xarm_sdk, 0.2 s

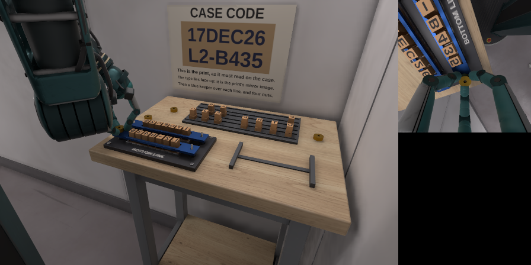R 140 320 50, 1 1 -100, -98 18 0, 20, tips 0 -16 152, 16 9 152, -17 10 152. Base. Camera 114 -286 354, 34 80 -50, 92 -40 -1
arm.set_servo_cartesian([140.4, 320.2, 49.6, -179.8, 0.8, -100.4])
arm.set_gripper_position(112)
arm.move_thumb(0.0, -16.4, 151.9)
arm.move_index(16.0, 9.2, 152.0)
arm.move_middle(-16.8, 9.7, 152.5)
base.move(0.0, 0.0, 0.0)

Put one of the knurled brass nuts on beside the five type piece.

arm.set_servo_cartesian([141.2, 320.0, 48.6, -179.7, 0.8, -100.5])
arm.set_gripper_position(33)
arm.move_thumb(0.0, -15.9, 151.4)
arm.move_index(15.5, 8.7, 151.5)
arm.move_middle(-15.8, 8.2, 152.0)
